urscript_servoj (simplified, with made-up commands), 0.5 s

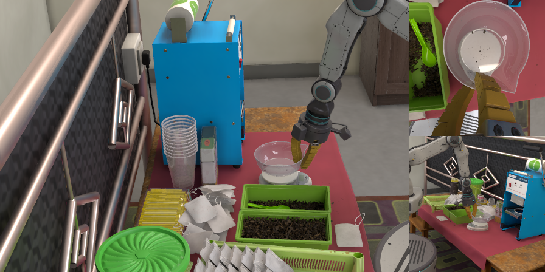R joints -8 52 115 -2 -30, 495 62 82, 24 3 -97, 60 -79 12, 4. Torso joints 187. Camera -157 1509 1024, 49 -73 -47, -85 -53 -5
servoj([-0.1398, 0.9080, 2.0148, -0.0310, -0.5235])
rq_move(246)
set_torso([0.187])

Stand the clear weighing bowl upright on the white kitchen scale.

servoj([-0.1427, 0.9357, 2.0127, -0.0649, -0.5241])
rq_move(254)
